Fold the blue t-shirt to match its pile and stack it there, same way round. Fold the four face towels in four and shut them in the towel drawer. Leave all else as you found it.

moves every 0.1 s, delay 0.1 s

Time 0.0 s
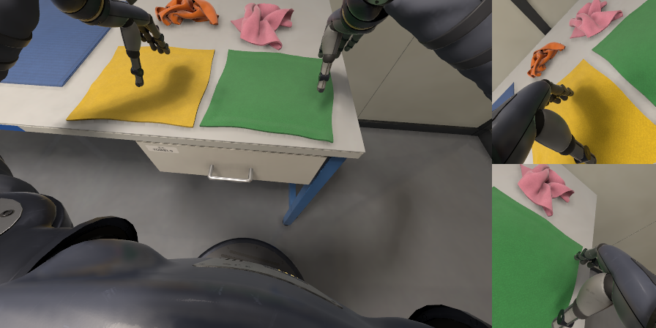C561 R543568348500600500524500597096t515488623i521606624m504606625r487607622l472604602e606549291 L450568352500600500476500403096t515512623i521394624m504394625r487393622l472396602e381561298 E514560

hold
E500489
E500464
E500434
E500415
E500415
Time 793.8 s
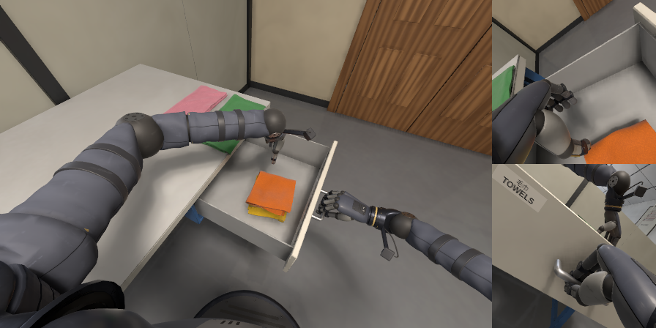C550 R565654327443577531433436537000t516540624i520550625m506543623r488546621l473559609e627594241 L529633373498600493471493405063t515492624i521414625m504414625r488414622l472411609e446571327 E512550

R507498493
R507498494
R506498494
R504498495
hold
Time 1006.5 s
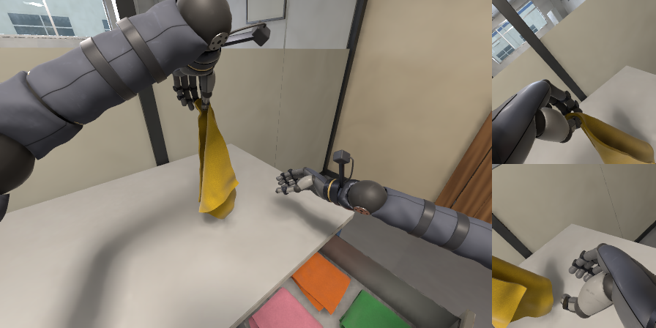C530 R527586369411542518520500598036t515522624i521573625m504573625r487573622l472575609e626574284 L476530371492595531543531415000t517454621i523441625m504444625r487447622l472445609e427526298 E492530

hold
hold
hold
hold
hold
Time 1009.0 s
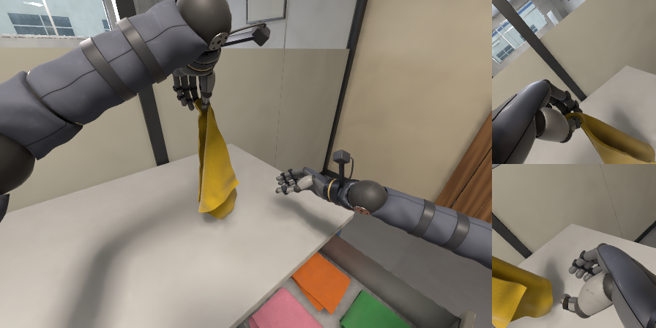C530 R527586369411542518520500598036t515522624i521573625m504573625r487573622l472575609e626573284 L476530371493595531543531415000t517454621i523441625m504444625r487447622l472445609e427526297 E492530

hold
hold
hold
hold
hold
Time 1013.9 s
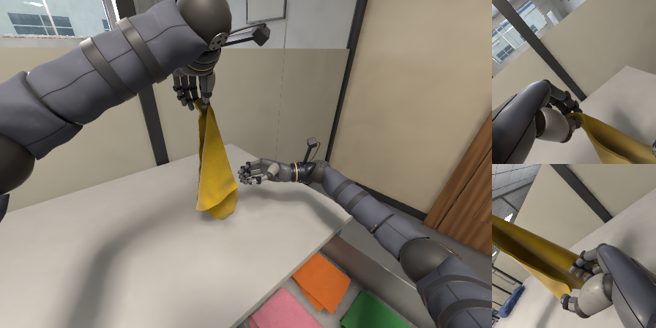C530 R502582372419508443442500582036t515522624i521573625m504573625r487573622l472575609e591591310 L476530371493595531543531415000t517454621i523441625m504444625r487447622l472445609e427526297 E492530

hold
hold
R493500496
R487501493t500499500l500501500
R485502491
R485501491r500498500l500499500
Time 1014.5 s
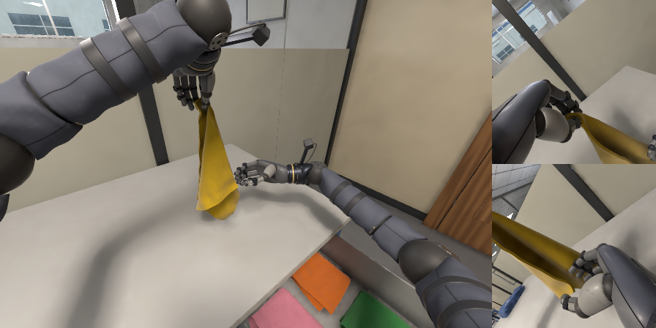C530 R499582370419508442442500582037t515521624i521573625m504573625r487573622l472575609e590591309 L476530371493595531543531415000t517454621i523441625m504444625r487447622l472445609e427526297 E492530

R486501491t500505500i500497500m500499500r500495500l500495500
R488501492t500503500m500497500r500497500l500497500
R489501492t500505500i500497500m500499500r500496500l500496500
R489501493t501513497i500493498m500496499r500496500l500496500
R493500495t500502500i500498500m500499500
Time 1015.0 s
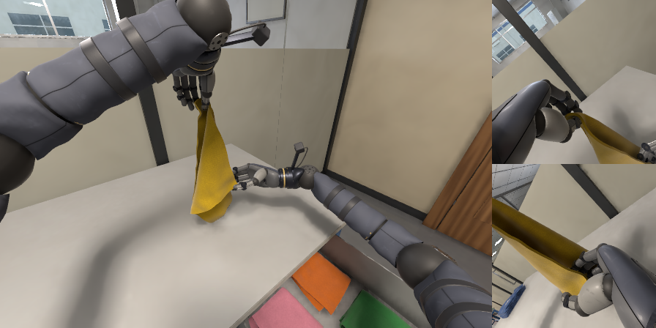C530 R491583366419508442442500582029t515526624i521570625m504571625r487568622l472571609e589593309 L476530371493595531543531415000t517454621i523441625m504444625r487447622l472445609e427526297 E492530

Rt500496501i500501501r500503500l500502500
Ri500503501r500504500
Rt500499500i500499500m500497500r500501500l500501500
Rt500504499i500497499m500499500r500495500l500495500
Rt500504500i500496500m500498500r500496500l500496500
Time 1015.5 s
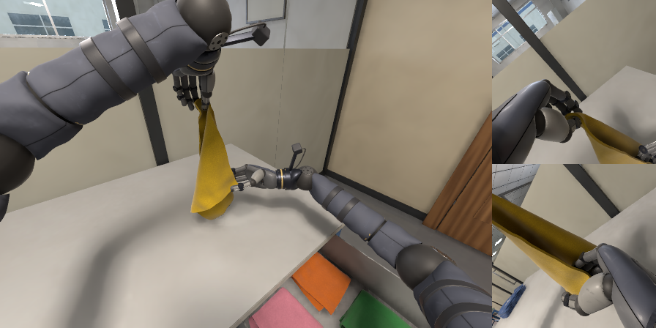C530 R490583365419508442442500582027t515526624i521568625m504568625r487569622l472571609e589594309 L476530371493595531543531415000t517454621i523441625m504444625r487447622l472445609e427526297 E492530

Rt500504500i500498500r500496500l501496500
Rt501513496i500494498m500497499r500497500l501497500
Rt500501500i500499500m500500501
Rt500508498i500495499m500498500r500498500l500498500
Rt499493502i500502501r500502500l500502500
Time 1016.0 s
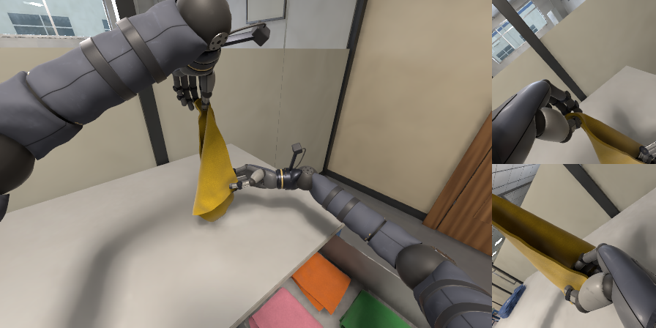C530 R490583365419508442442500582015t516535623i521563625m504567625r487563622l473564609e589594309 L476530371493595531543531415000t517454621i523441625m504444625r487447622l472445609e427526297 E492530

Rt500501500i500499500r500498500l500498500
Rt499496502i500500501m500497500r500500499l500500499
Rt500503500i500499500m500499500r500497500l500497500
Rt501511496i500494498m500497499r500497500l500497500
Rt500499500i500499500m500499500
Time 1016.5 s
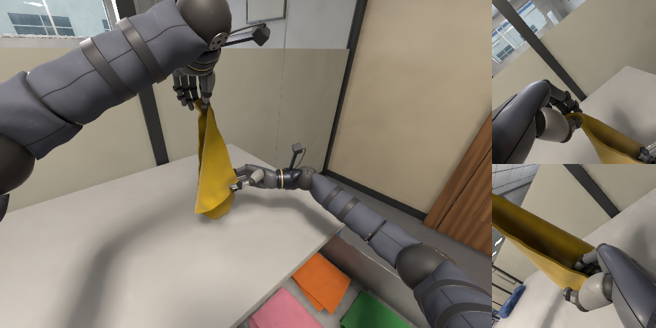C530 R490583365419508443442500582013t515535624i521561625m504563625r487561622l473563609e589594309 L476530371493595531543531415000t517454621i523441625m504444625r487447622l472445609e427526297 E492530

Rt500502500i500499500r500497500l500498500
Rt499495503i500501502m500499501r500501500l500501500
Rt500502500i500499500m500499500r500499500l500499500
Rt501513495i499492497m500495498r500497500l500497500
Rt500498500i500499500m500498500r500501500l500501500
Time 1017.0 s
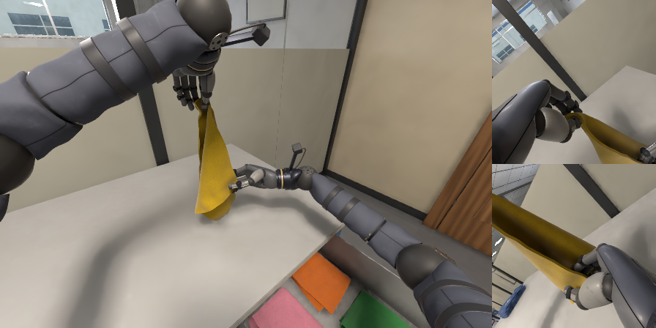C530 R490583365419508442442500582008t515537624i521559625m504561625r487559622l472560609e589594309 L476530371493595531543531415000t517454621i523441625m504444625r487447622l472445609e427526297 E492530

Rt500497502i500500501m500498501r500499500l500499500
Rt500499501i500501501m500502501r500499500l500499500
Rt501513496i500494498m500497499r500496500l500496500
Rt502522491i499489496m500494498r500496500l500496500
Rt500499501i500498500m500498500
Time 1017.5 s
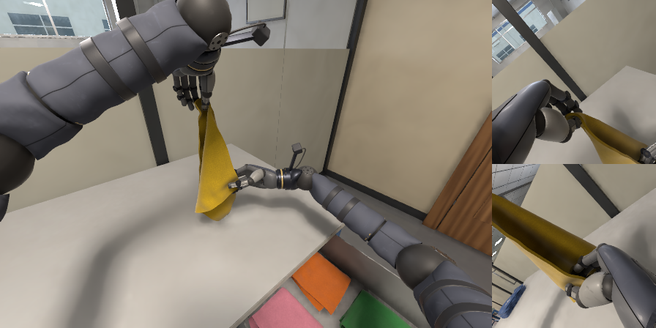C530 R490583365419508442442500582001t515541623i521557625m504558624r487555622l472557609e589594309 L476530371493595531543531415000t517454621i523441625m504444625r487447622l472445609e427526297 E492530

Rt500494501i500501500m500497501r500494500l500495500
Rt500495501m500497501l500495500
Ri500501500m500496500r500494500l500494500
Rt500498501m500495500
Ri500501500m500495500
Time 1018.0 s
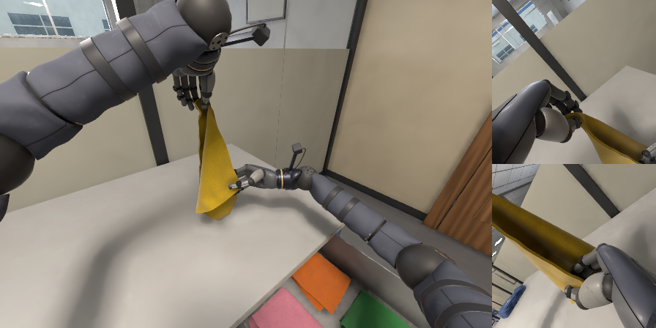C530 R490583365419508442442500582003t515537624i521558625m504553625r487548622l472550609e589594309 L476530371493595531543531415000t517454621i523441625m504444625r487447622l472445609e427526297 E492530

Rm500495500
Rt501509498i500496499m500498499r500502500l501502500
Rt502521492i500489497m500496497
Rt504531485i499484494m501493495
Rt504530485i499485494m501491495
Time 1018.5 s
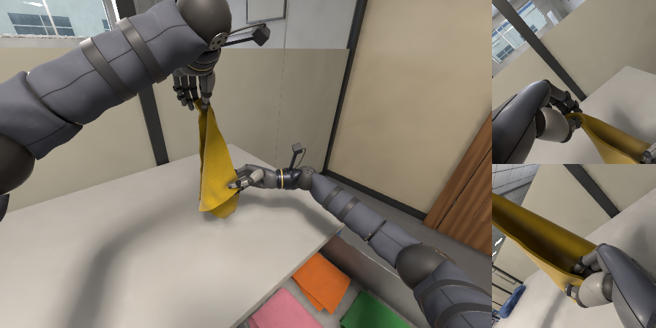C530 R490583365419508442442500582000t516540624i521555625m504550625r487548622l473550609e589594309 L476530371493595531543531415000t517454621i523441625m504444625r487447622l472445609e427526297 E492530

hold
Rr500499500l500499500
hold
Rt503529485i498485493
Rm501491495
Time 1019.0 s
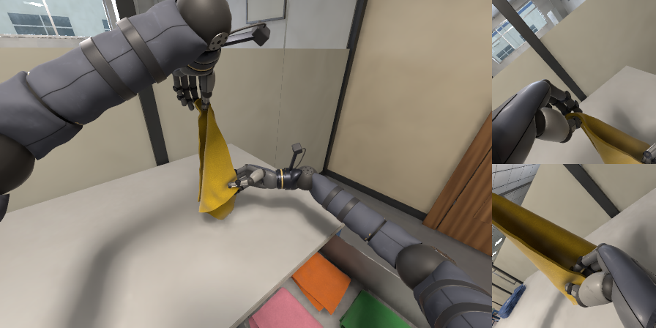C530 R490583365419508443442500582000t516541623i522555625m503550625r487548622l473550609e589594309 L476530371493595531543531415000t517454621i523441625m504444625r487447622l472445609e427526297 E492530

hold
hold
hold
hold
hold
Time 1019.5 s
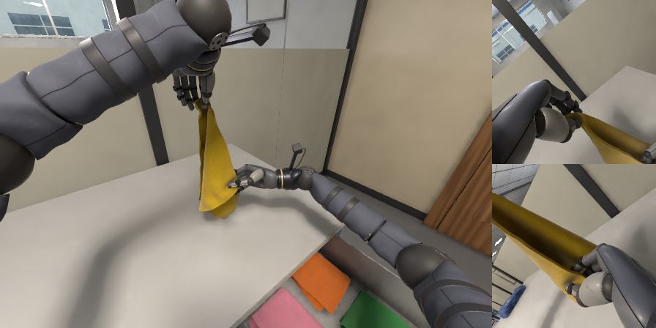C530 R490583365419508443442500582000t515542623i521555625m502549625r487548622l473550609e589594309 L476530371493595531543531415000t517454621i523441625m504444625r487447622l472445609e427526297 E492530

hold
hold
hold
hold
hold
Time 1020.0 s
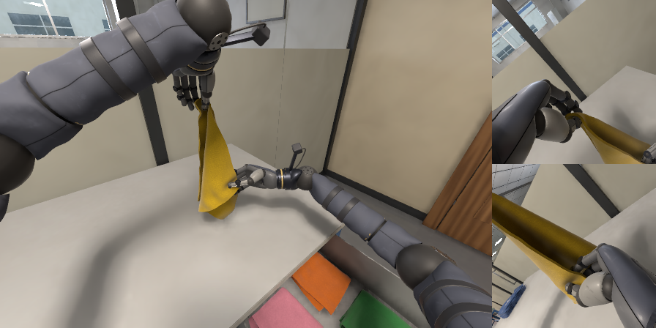C530 R490583365419508443442500582000t515542623i521555625m502549625r487548622l473550609e589594309 L476530371493595531543531415000t517454621i523441625m504444625r487447622l472445609e427526297 E492530

hold
hold
hold
hold
hold
hold
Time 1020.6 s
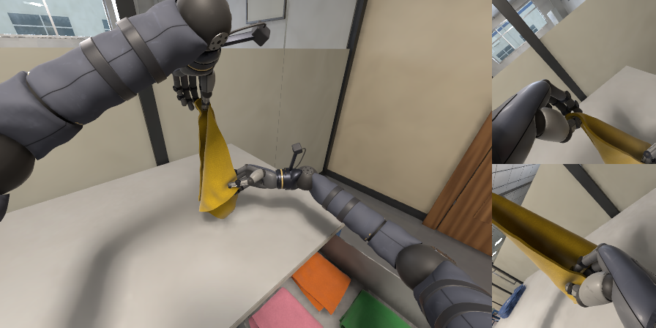C530 R490583365419508443442500582000t515542623i521555625m502549625r487548622l473550609e589594309 L476530371493595531543531415000t517454621i523441625m504444625r487447622l472445609e427526297 E492530

hold
hold
hold
hold
hold
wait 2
